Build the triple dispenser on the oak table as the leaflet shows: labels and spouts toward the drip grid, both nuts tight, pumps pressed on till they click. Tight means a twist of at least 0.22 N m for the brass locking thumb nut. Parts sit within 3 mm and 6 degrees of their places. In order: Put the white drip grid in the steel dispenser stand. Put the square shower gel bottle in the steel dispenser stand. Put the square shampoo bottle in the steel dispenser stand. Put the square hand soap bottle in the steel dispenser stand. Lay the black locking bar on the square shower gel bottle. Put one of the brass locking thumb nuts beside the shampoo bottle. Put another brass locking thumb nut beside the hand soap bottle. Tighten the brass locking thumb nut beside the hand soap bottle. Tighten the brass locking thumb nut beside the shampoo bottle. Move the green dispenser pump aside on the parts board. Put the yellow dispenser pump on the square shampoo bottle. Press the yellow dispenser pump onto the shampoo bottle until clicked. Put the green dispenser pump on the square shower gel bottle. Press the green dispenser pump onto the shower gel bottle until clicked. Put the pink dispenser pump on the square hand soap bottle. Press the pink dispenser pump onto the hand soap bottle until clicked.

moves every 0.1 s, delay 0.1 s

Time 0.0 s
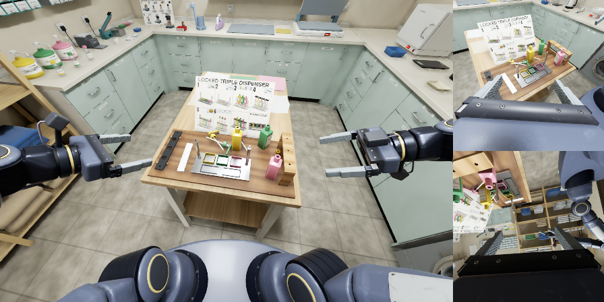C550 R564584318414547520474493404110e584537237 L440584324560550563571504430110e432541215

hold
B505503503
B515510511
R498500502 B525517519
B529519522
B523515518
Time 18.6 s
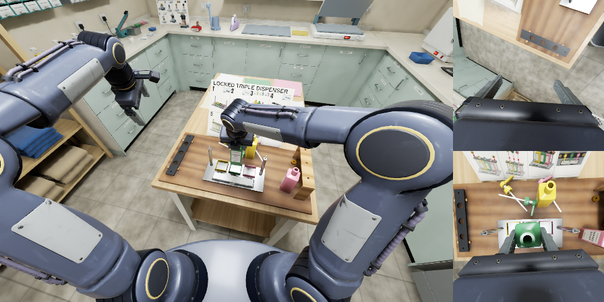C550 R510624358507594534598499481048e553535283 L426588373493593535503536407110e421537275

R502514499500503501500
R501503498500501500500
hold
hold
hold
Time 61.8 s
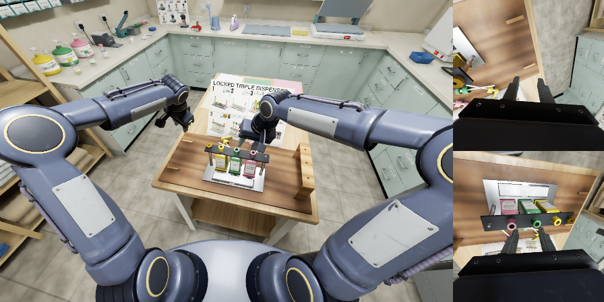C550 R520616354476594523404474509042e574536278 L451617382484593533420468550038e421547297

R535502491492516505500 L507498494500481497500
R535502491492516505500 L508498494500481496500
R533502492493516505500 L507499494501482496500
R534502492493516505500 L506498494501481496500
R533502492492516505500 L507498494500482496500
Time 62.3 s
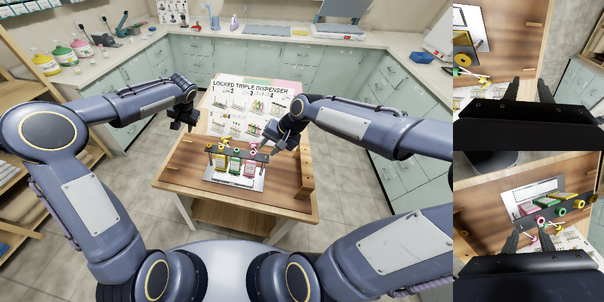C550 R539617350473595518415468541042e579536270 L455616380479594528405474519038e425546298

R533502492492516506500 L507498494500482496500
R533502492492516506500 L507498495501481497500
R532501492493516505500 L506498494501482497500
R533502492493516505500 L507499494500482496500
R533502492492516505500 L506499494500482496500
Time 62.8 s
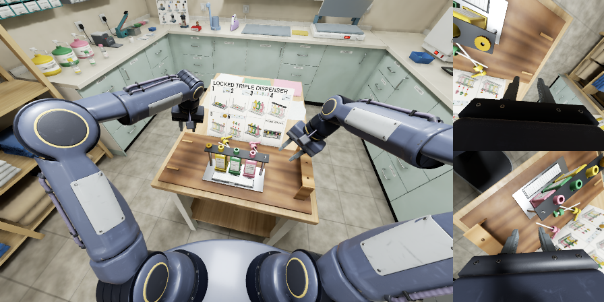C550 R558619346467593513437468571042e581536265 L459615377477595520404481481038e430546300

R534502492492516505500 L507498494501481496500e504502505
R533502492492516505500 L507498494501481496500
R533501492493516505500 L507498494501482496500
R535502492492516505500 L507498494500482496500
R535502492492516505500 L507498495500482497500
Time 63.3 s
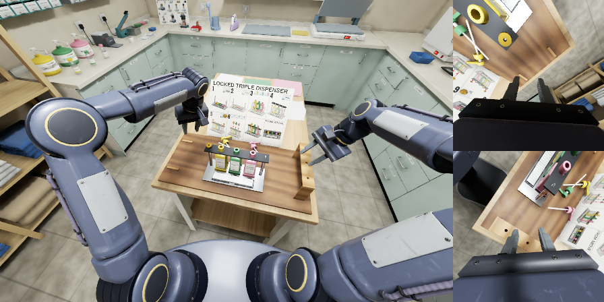C550 R575620342462592511462474589042e583536265 L463615374478597514413488452038e432546301

R535504492493516505500 L507499495500481497500
R534509492493516505500 L507499494501481496500
R531515493493516505500 L507498494501482496500
R525524494492517505500 L507498494501482496500
R516534496492517505500 L507498494501481496500
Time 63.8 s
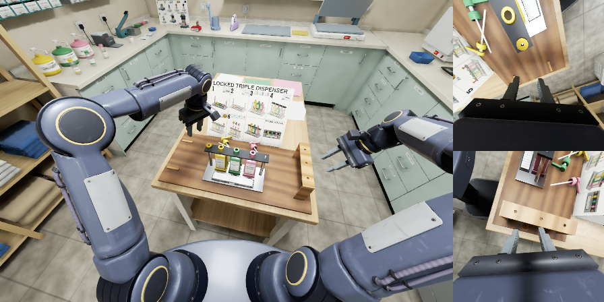C550 R593625339456589510493485599042e586539269 L467614372481598508435493425038e435546302

R507541498492516505500e510512523 L507498494500481496500
R501542499493515505500e509513524 L507498495500482496500
R497539500494513504500 L507498495501482496500
R494531500496509503500 L508498494501482496500
R493521499498505502500 L508498493501482496500
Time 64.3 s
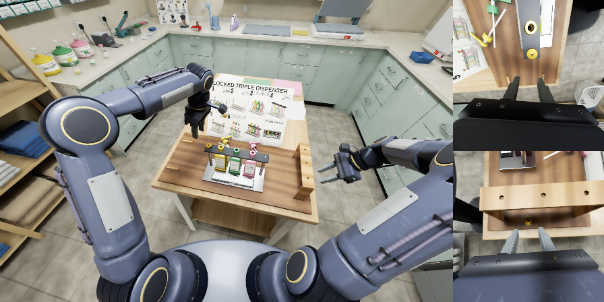C550 R596647339450586511521499598042e592545280 L471614369486599503464498407038e437545302

R496509500500502500500 L508498494500481496500
L508498494500481496500
R499498499 L508498494501482496500
L508498494501482496500e499499499
L509498494500481496500
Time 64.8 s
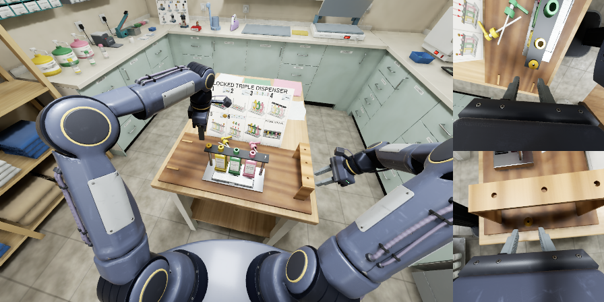C550 R594651339450586512524500597042e593547283 L476613367493600501499500400038e439544301

L509499494500481496500
L509499494501482497500
L508503494501485497500
L505508496500489498500
L502509498500494498500
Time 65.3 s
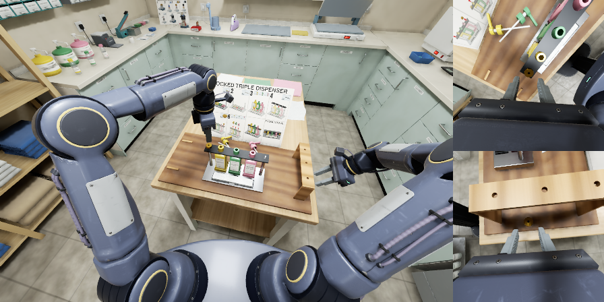C550 R594651339450586512524500597042e593547283 L481614364499600500530500405038e439543299

hold
hold
L499499498500500500500
hold
L499500499
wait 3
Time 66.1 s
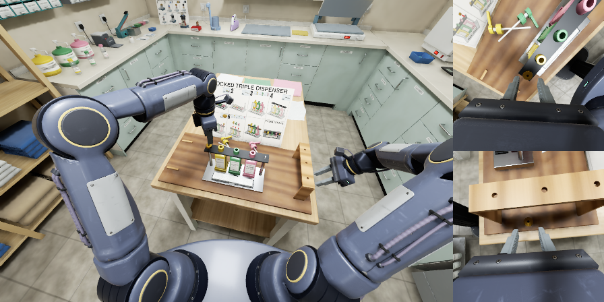C550 R595651339450586512524500597042e593547283 L482616364500600500534500406038e439543299

hold
hold
R498499499
hold
L498500499
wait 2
R494507501
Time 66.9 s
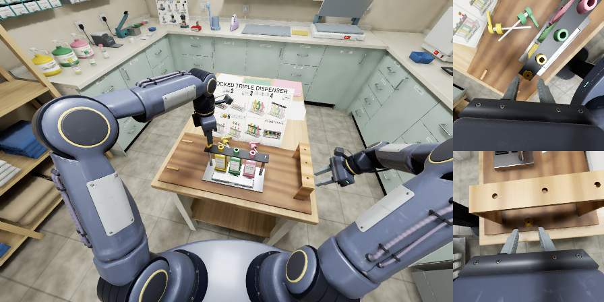C550 R594651339450586512524500597042e593547283 L481616364500600500534500406038e439543299

R489515502
R486519503
R486520502
R489517502
R492513501
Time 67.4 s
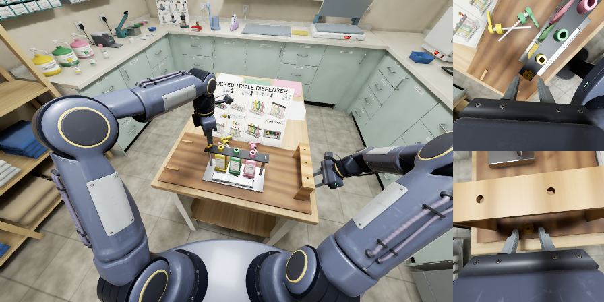C550 R589660340450586512524500597042e594550287 L481616364500600500534500406038e439543299

R495506500
hold
hold
R500499499500500500460
R500499499500500500460
R499499499500500500460
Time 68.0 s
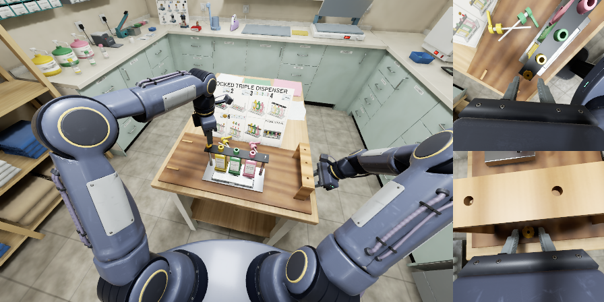C550 R587662341450586512524500597042e594551289 L481616364500600500534500406038e439543299

R499499499500500500465
hold
hold
R500497499
R505488498
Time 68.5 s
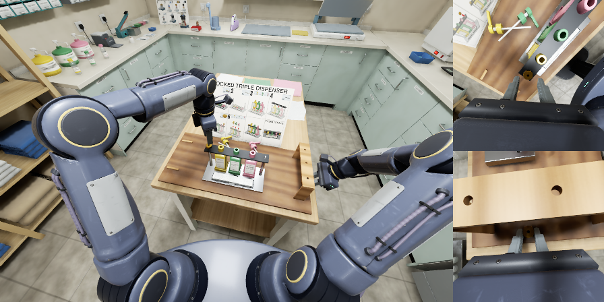C550 R587662341450586512524501597023e595551289 L481616364500600500534500406038e439543299

R510476497501501500500
R512462497500506500500
R511452497500510500500
R507448499500514500500
R502449500500516500500 L499499499
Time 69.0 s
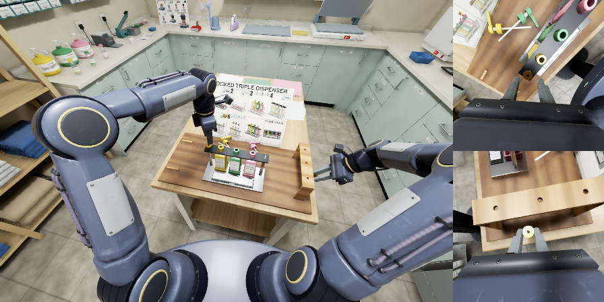C550 R593644340452586518534500594023e591545280 L481616364500600500534500406038e439543299

R496450502500517500500
R490453503500518500500
R480460504500518500500
R472466505500518500500
R465476506500518501500
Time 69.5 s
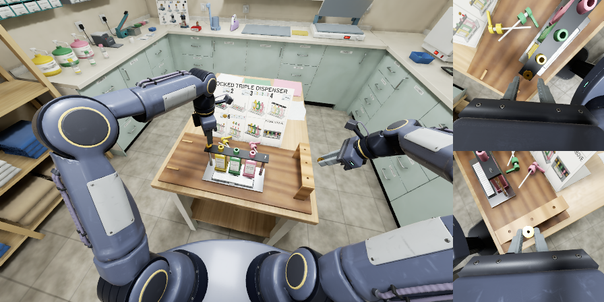C550 R587620342461586532563500577023e582535261 L482616364500600500534500406038e439543300

R461484507500518501500
R459489507500518500500
R458491507500518500500
R457492507501518501500
R457492507501518501500
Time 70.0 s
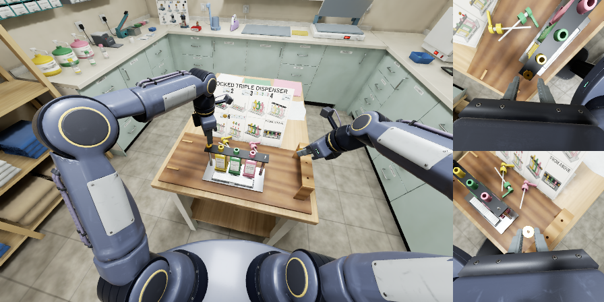C550 R566613346473586544585500552023e579534248 L482616364500600500534500406038e439543300

R455492507500518500500
R454493507500518500500
R456499506500518501500
R462505505500517501500
R475514503500513501500
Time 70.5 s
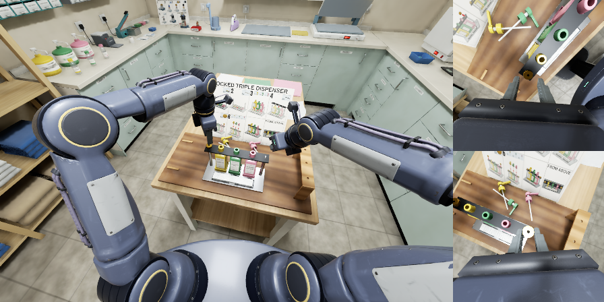C550 R541612351491586550598500519023e579534255 L482616364500600500534500406038e439543300

R491520501500507501500
R500515499500503501500
hold
hold
hold
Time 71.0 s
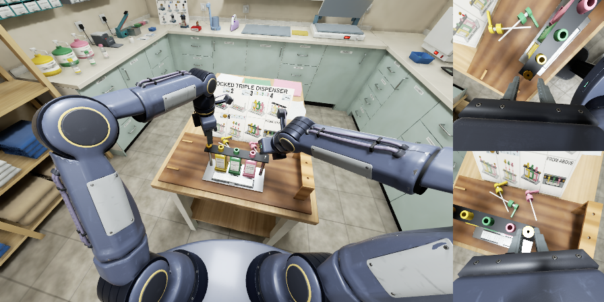C550 R538618351493586551599501512023e579534260 L482616364500600500534500406038e439543300

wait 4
R501499499
hold
hold
hold
R499506499 L499508499
R499513498 L499517499501500501500
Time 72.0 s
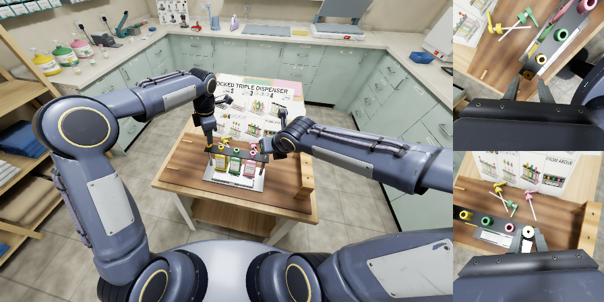C550 R539618351493586551599501512023e579534260 L482616364500600500534500406038e439543300

R499515499 L498519499
R500513499 L499516498500499500500
R499511498 L500514499
R499510498 L500513499
R500505499 L500507499
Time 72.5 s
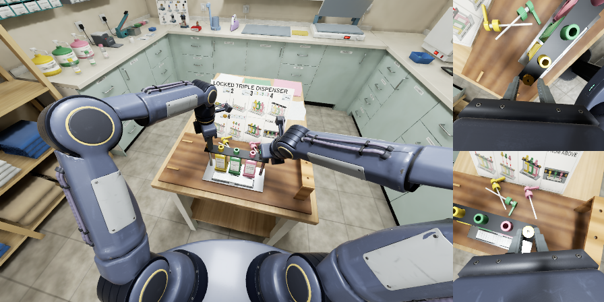C550 R539625351493586551599501512023e578534264 L481625364500600500534500406038e440544301

hold
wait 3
R499500499500500500511
hold
hold
hold
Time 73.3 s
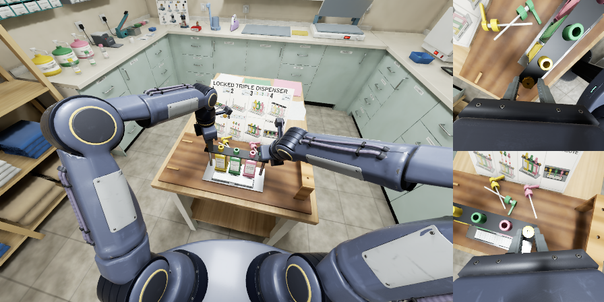C550 R539626351493586551599500512027e578535265 L481627364500600500534500406038e440545302

hold
hold
R501500499498500499500
R501500500494501499500
R500500500490501498500
R499500500486500498500
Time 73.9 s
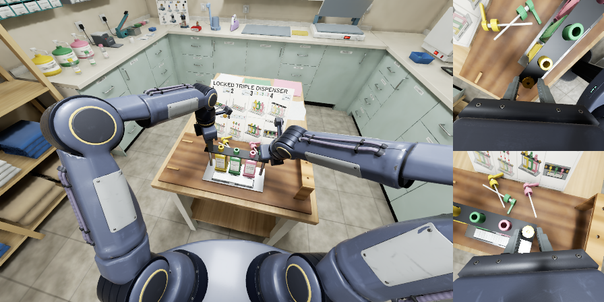C550 R539627351494588547599500511034e578535266 L481627364500600500534500406038e440545302

R499500499483500498500
R499500499482500498500
R499500499483500498500
R499500498483500498500
R499499498485500498500
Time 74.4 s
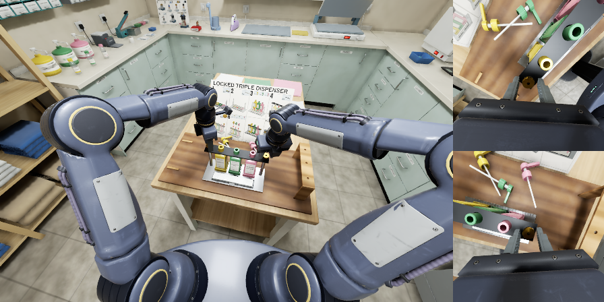C550 R539627351499599516599500511034e577538281 L481627364500600500534500406038e440545302

R499499499488500498500
R500499499493488498500
R500500499497467499500
R500500499500453500500
R500499499500449500500
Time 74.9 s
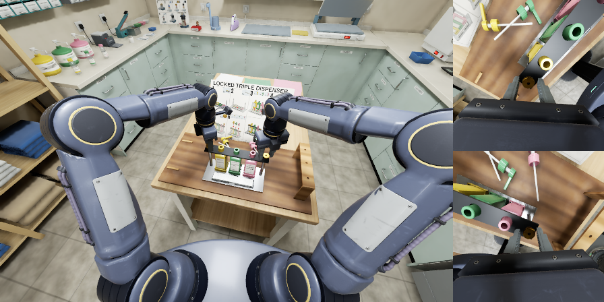C550 R539627351501600500594499534034e576541287 L481627364500600500534500406038e440545302

R500499499500447500500
R500499500500447500500
R500499499501448500500
R499499499501447500500
R499500499500448500500
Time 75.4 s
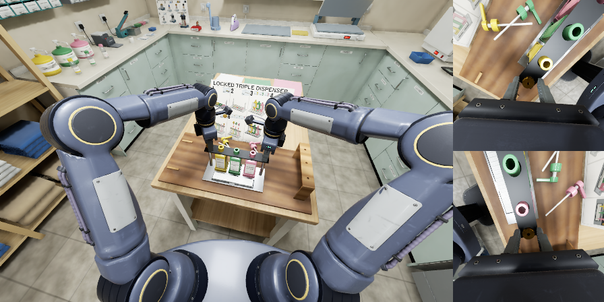C550 R539627351500600501525499597034e580543288 L481627364500600500534500406038e440545302

R500500499500448500500
R500499499500447500500e511509506
R500499499500449500500
R500500499500447500500
R499500499500447500500
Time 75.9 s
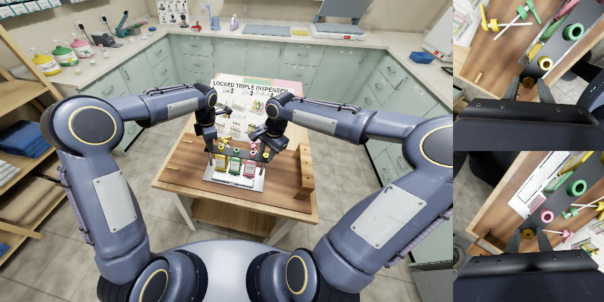C550 R539627351499600500434500575034e585547291 L481627364500600500534500406038e440545302

R499499499501448500500
R500499499501449500500
R500499498500460500500
R500499499500480500500
hold
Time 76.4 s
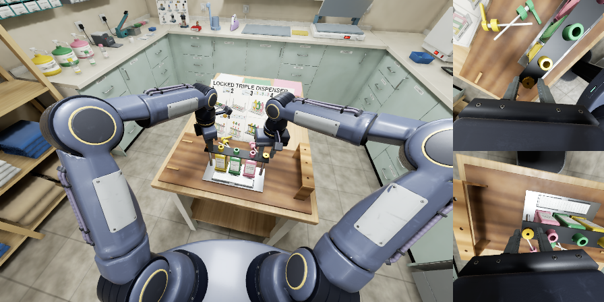C550 R539627351499600500401499489034e589551293 L481627364500600500534500406038e440545302

hold
R499500499500501500466 L499499499500500500462
hold
R499499499500500500500
hold
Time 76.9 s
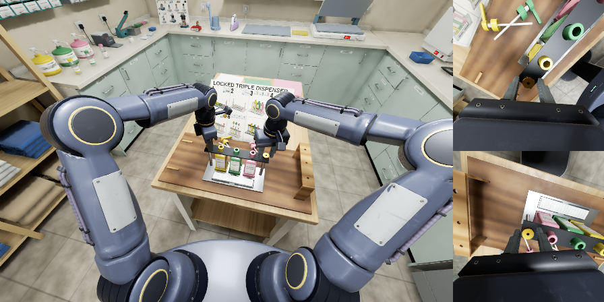C550 R539627351499600500401499488027e589551294 L481627364500600500534500406035e440545302

R499499498
hold
R499499498500512500500 L500499499500512500500
R499499498500534500500 L500500499500533500500
R499499498500549500500 L500500499500548500500e488507507
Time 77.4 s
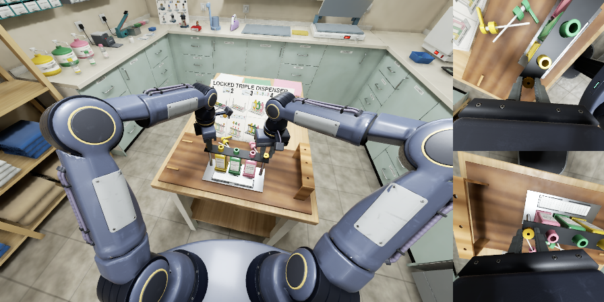C550 R539627351500600500400500502023e589550293 L481627364499600500521500402024e439545302

R499499499500553500500 L500500499500553499500
R498499499500555500500e493494497 L500500499500554499500
R498499499500554500500 L500500499500553500500
R498499499500555501500 L500500499500553500500
R499499499500556500500 L500500499500554499500
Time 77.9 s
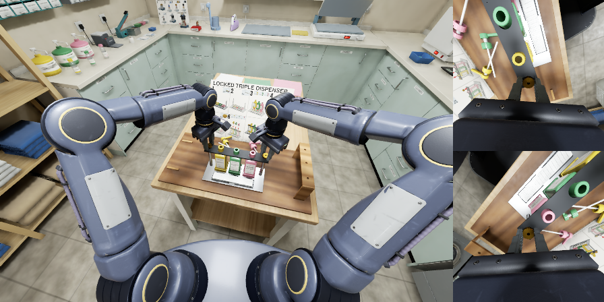C550 R539627351500600500448500585023e585546291 L481627364500600500430500429024e434548305

R499499499500554500500 L500500499500553499500
R499499499500555500500 L500500498500554500500e489510508
R499499499500555500500 L500500498500553500500
R499499499500555500500 L500500498500554500500
R499499499500553500500 L500500498500553500500
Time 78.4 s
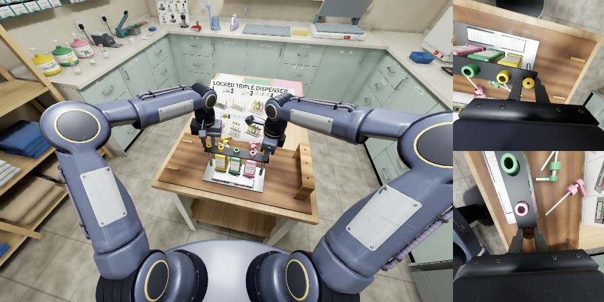C550 R539627351500600500545500589023e580543288 L481627364500600500402500520024e429552308

R499499499501554500500 L500500498499553500500
R499499499501555500500 L500500498499553500500e491513509
R499499499500554500500 L500500498500554500500
R499499499500554500500 L500500498500554500500
R499499499500553500500 L500500498499552500500
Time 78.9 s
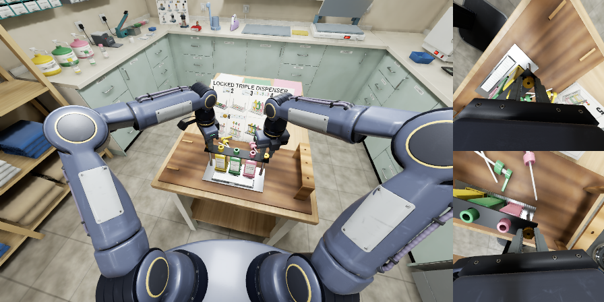C550 R539627351501600500600499508023e575540287 L481627364500600500464500593024e424557311

R499499499500553500500e495499500 L500500498499552500500e493513508
R499499499500554500500 L500500498500553500500
R499499499500555500500 L500500498500554500500
R499499499500555500500 L500500499499554500500e494514509
R499499499500554500500 L500500499499553500500
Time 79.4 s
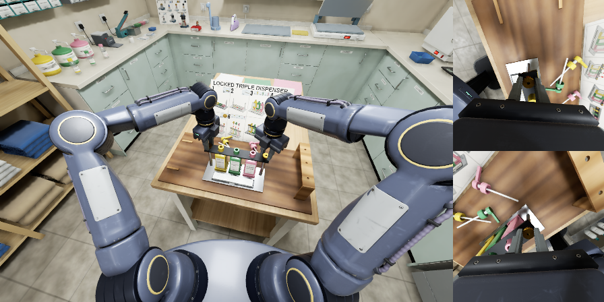C550 R539627351501600499560499420023e571539286 L481627364499600500559500581024e421563314

R499499499500554500500 L500500499499553500500
R499499499500555500500 L500500499500554500500e495514507
R499499499500554500500 L500500499500553500500
R499499499500553500500 L500500499499553500500
R499499498500554500500 L500500499500553500500e496513507
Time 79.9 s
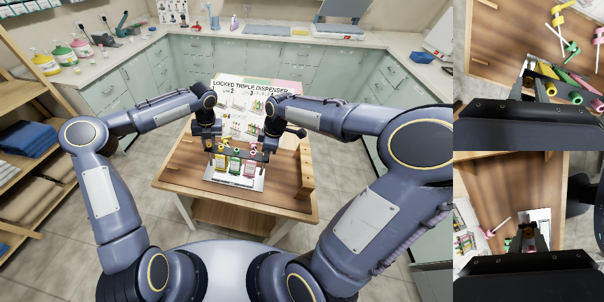C550 R539627351500600499464499407023e567537285 L481627364499600500600501495024e418569318

R499499498500543500500 L500499499500542500500
R499499498500521500500 L500499499500521500500
hold
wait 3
R499499498500500500511 L500499499500500500510
hold
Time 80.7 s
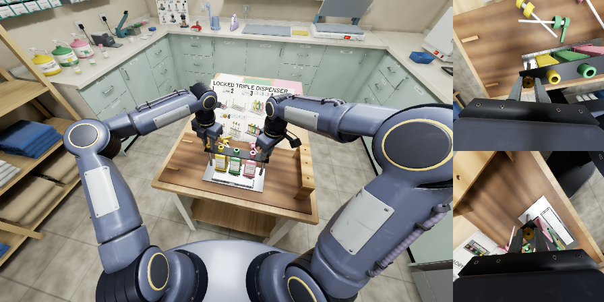C550 R539627351500600500424500435023e564536284 L481627364499600500586501449024e417573320

hold
hold
R500499499500499500500
L500500499
R501500499500488500500 L500500499500488500500
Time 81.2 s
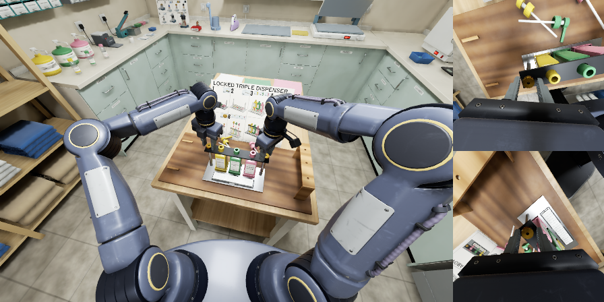C550 R539627351500600500424499435034e564536284 L481627364499600500586501449034e417573320

R501500499500467500500 L500500499500467500500
R500499499500452500500 L500499498500452500500e503491496
R500499499500448500500 L500499498500448500500
R500500499500449500500 L499499499500449500500
R500500499500449500500 L500499499501449500500e504490495
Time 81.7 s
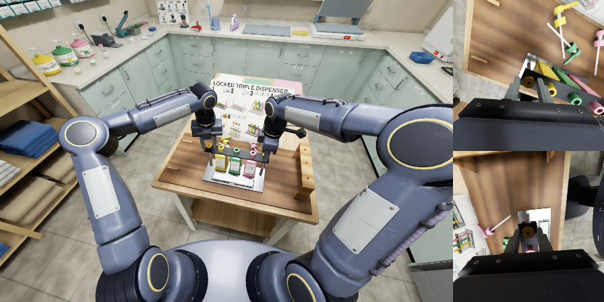C550 R539627351500600499485499401034e567537285 L481627364499600499598501517034e418569318

R500499499500447500500 L500499499501447500500
R500499499500448500500e510505504 L500499499500448500500
R500499499500448500500 L500499499500448500500
R501500499500449500500 L500499499500448500500
R500500499500447500500 L500499499500447500500e506491496
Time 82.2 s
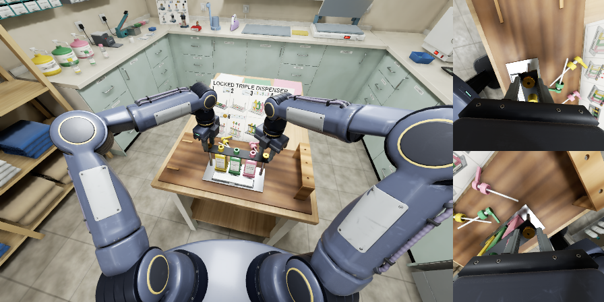C550 R539627351501600499574499433034e571539286 L481627364500600500540500592034e421563315

R500499499500448500500 L500499499500449500500
R500499499500448500500 L500500499500448500500
R500499499500448500500 L500499499500447500500
R500500499500448500500 L500499499500448500500e507493495
R500500499501447500500 L500499499500447500500
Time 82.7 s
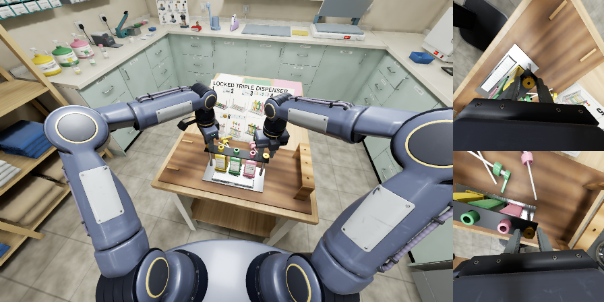C550 R539627351501600500594499534034e576541287 L481627364500600500438500578034e425556311

R500499499500448500500 L500499499500448500500
R500498499500447500500 L500499499500448500500
R500499499500447500500 L500499499500447500500e507493495
R500500499500448500500 L500500498500447500500
R499500499500448500500 L499500499500448500500
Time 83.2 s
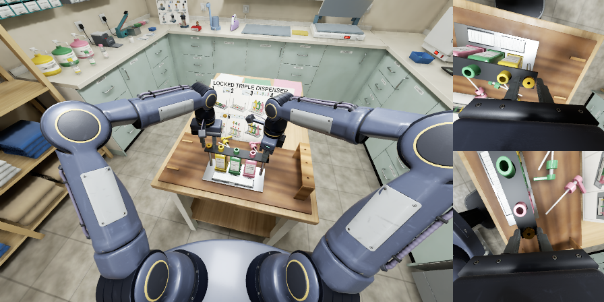C550 R539627351500600500534500594034e579542288 L481627364500600500400500501034e429552308

R499499499500448500500e511507506 L500499499500448500500
R500499499501447500500 L500499499500447500500
R500500499500447500500 L500499499501448500500e508495496
R500500499500447500500 L499499499501448500500
R500499499500448500500 L499499499500448500500
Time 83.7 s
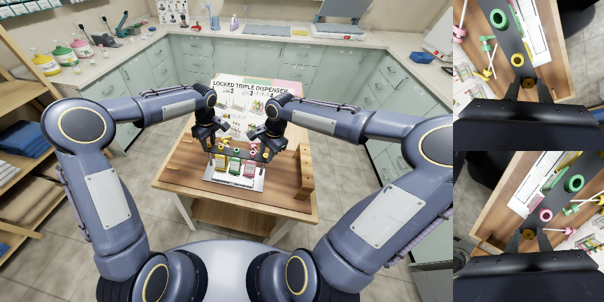C550 R538627351500600500440500580034e584546291 L481627364500600500443500418034e433548305

R500499498500448500500 L500499499500447500500
R499499499500447500500 L500499499500447500500
R500500499500459500500 L500499499500459500500
R500500499500480500500 L499499499500480500500
hold
